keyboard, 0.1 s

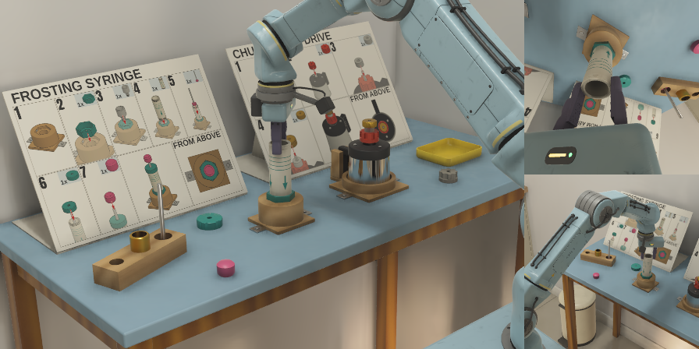R 11 490 1478, 0 100 0, -20 0 -98, 38. Base. Camera 644, -1 34 94, 100 3 0

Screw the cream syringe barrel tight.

> a4 f1 w2 e12 x10
